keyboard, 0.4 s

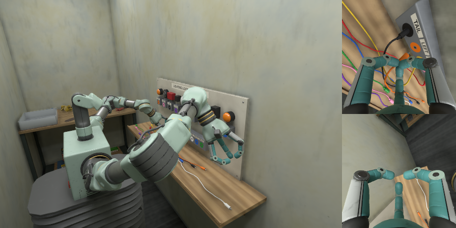R 197 356 566, 50 81 -30, -69 59 42, 23, tips 0 -19 133, 17 9 133, -17 9 132. L -67 533 1310, 53 80 29, 70 -60 39, 1, tips 0 7 130, 9 -3 133, -8 -3 133. Base. Camera 640, -1 31 95, 100 4 0

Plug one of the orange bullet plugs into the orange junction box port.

L> d6 f2 w3 x1
